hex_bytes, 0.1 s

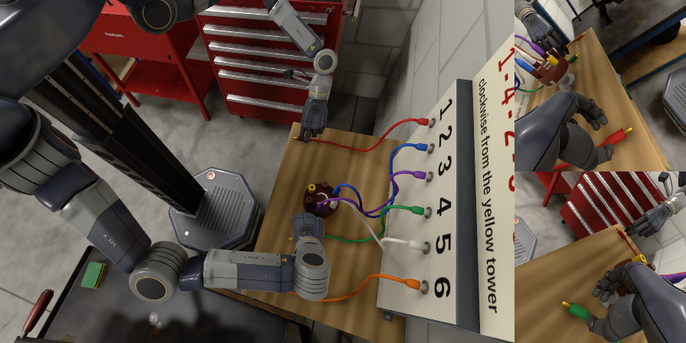R 38 726 142, 8 100 3, -2 -3 100, 27, tips 15 26 124, 24 68 126, 6 68 125, -10 40 66, -21 39 60. L 75 738 490, -9 100 2, 22 0 98, 27, tips 15 -26 124, 24 -68 125, 7 -68 125, -10 -40 66, -21 -39 59. Base. Camera 1586, -11 90 43, 99 13 0

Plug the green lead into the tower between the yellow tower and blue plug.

7FD7F981B81E8737FAB7E800800800800800800800800800800800800800800800800800800800800800B65800800800800800800800800800800800800800800800800800800
